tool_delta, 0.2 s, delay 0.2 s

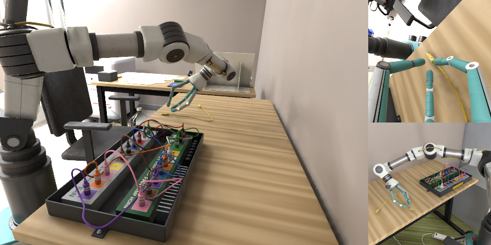R -52 304 989, -70 71 -8, 71 70 7, 21, tips 0 -17 200, 14 9 199, -14 9 200. Base. Camera 346, 1 36 93, 100 -2 0

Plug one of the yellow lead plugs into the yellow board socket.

R504497534501510508499t500501500i500500500m501500500 B500500500
